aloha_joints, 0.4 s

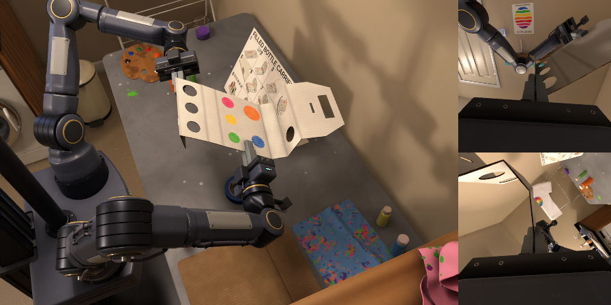R joints 18 27 1 97 73 80 -3, 512 -142 456, 25 97 0, -56 15 -81, 1. L joints 42 34 59 97 44 74 70, 407 45 526, -25 -97 0, 96 -25 10, 1. Torso joints 590. Base. Camera 298 -717 1250, 17 58 -80, 93 -37 -8
[0.739, 0.595, 1.031, 1.696, 0.763, 1.288, 1.229, 0.01, 0.313, 0.474, 0.020, 1.695, 1.266, 1.400, -0.051, 0.01, 0.590, 0.000, 0.000, 0.000]

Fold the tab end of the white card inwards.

[0.731, 0.511, 0.957, 1.746, 0.848, 1.335, 1.596, 0.00, 0.312, 0.475, 0.019, 1.687, 1.256, 1.405, -0.049, 0.00, 0.590, 0.000, 0.000, 0.000]
